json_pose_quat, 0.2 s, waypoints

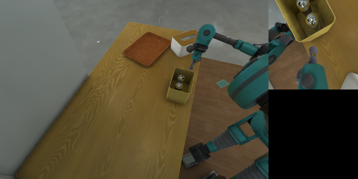R 60 -442 81, 39 29 -88, 48 -87 -7, 40. Camera 516 -80 638, -20 -54 -82, -92 40 -4
{"arm": {"position": [0.060, -0.442, 0.081], "rotation": [0.096, -0.940, -0.234, -0.231], "gripper": 0.040}}

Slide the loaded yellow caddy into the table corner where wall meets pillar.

{"arm": {"position": [0.064, -0.433, 0.051], "rotation": [0.091, -0.940, -0.234, -0.232]}}
